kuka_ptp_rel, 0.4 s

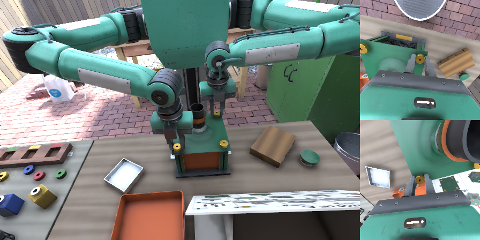R joints 99 26 -106 104 -85 76 83, 547 -67 970, 0 0 -100, 12 99 0, 25. L joints 88 32 -95 128 85 -86 -83, 403 78 971, -1 0 -100, -2 100 0, 24. Torso joints 659. Base. Camera 912 -6 1392, -75 -8 -65, 0 99 -12

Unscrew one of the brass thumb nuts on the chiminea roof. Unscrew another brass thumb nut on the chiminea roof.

R: PTP_REL {A1 -0.82, A2 0.30, A3 1.07, A4 0.26, A5 -1.00, A6 0.76, A7 -47.02}
R: GRIP(0.3)
L: PTP_REL {A1 -0.94, A2 -0.23, A3 1.03, A4 -0.24, A5 -0.12, A6 -1.23, A7 47.00}
L: GRIP(0.2)
